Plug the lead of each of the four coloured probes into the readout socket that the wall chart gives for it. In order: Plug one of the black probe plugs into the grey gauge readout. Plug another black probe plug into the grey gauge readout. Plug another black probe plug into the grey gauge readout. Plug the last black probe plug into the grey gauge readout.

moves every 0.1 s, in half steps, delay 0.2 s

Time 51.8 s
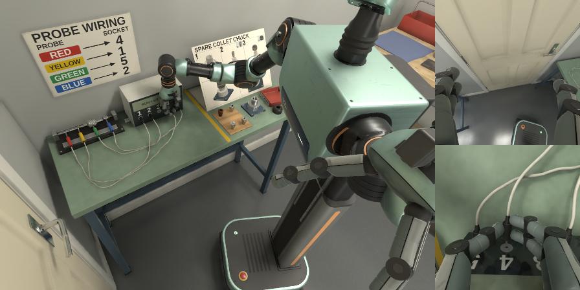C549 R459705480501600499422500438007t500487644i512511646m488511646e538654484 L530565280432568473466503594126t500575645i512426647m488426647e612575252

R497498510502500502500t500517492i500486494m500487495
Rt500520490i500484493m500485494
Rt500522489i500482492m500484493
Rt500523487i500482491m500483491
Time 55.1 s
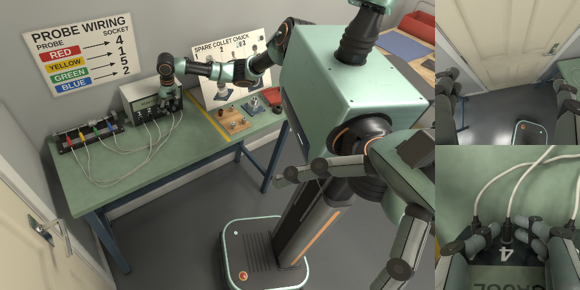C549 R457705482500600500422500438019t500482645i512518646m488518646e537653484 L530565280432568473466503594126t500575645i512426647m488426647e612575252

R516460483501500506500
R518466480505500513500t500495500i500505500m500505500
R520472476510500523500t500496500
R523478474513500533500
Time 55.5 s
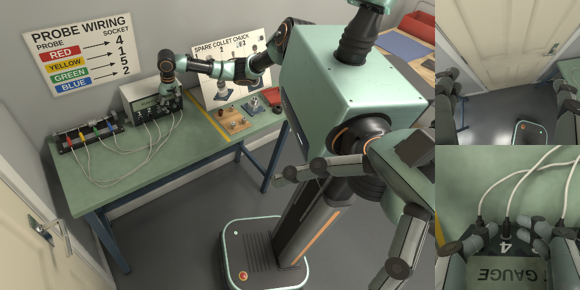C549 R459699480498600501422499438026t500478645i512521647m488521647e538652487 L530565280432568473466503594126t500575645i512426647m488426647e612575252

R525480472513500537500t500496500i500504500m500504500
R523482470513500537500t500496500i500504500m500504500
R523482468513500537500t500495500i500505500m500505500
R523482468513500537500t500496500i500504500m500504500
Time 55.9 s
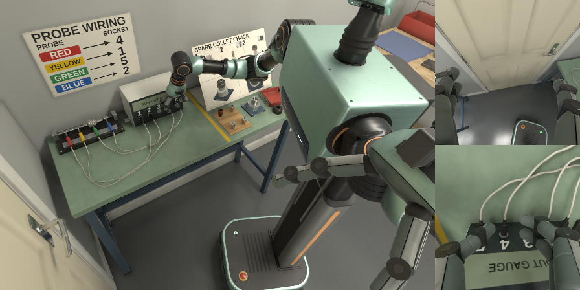C549 R463694475476597510423487437035t500473645i512526646m488526647e551652492 L530565280432568473466503594126t500575645i512426647m488426647e612575252

R523482470515500538500t500495500i500505500m500505500
R523484472513500537500i500504500m500504500
R520486476511500533500t500496500i500504500m500504500
R518488482510500525500t500497500i500503500m500503500
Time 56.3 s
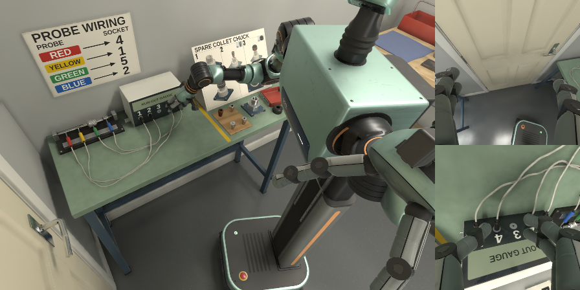C549 R467690468450585519429473435046t500468645i512531647m488531647e566655490 L530565280432568473466503594126t500575645i512426647m488426647e612575252

R511492487506500517500
R505496494505500509500
R502498498502500504500
hold
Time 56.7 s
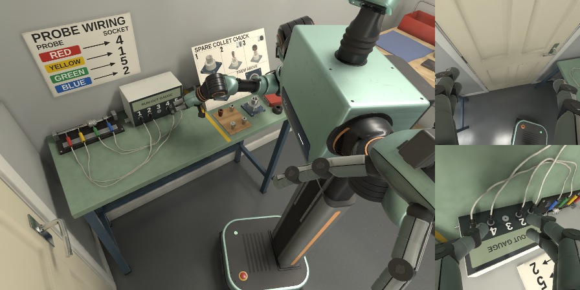C549 R470687464435572524435464433053t500464645i512535646m488535647e579660481 L531565280432568473466503594126t500575645i512426647m488426647e612575252

hold
hold
R502500502
hold
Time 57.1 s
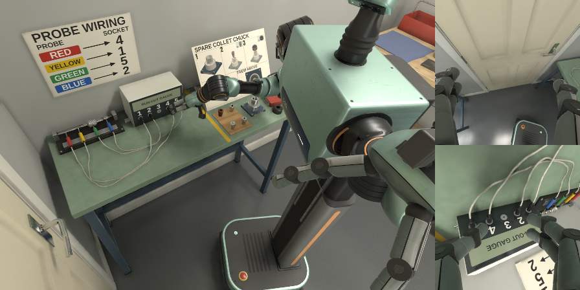C549 R470687463434571525436463433054t500464645i512535646m488535647e580660479 L530565280432568473466503594126t500575645i512426647m488426647e612575252

hold
hold
hold
hold
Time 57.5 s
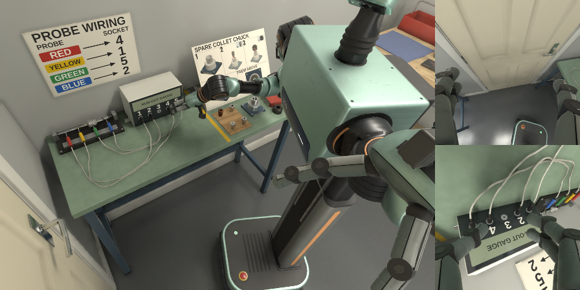C549 R470687463434571525436463433054t500464645i512535646m488535647e580660480 L530565280432568473466503594126t500575645i512426647m488426647e612575252

hold
hold
hold
hold
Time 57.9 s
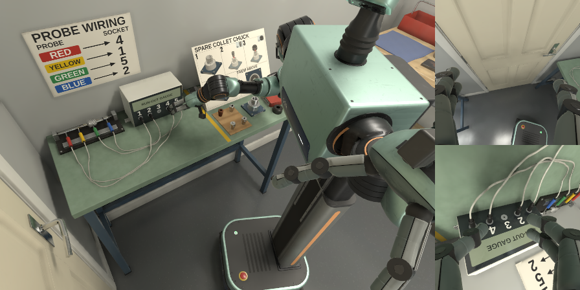C549 R470687463434571525436463433054t500464645i512535646m488535647e580660480 L530565280432568473466503594126t500575645i512426647m488426647e612575252

done
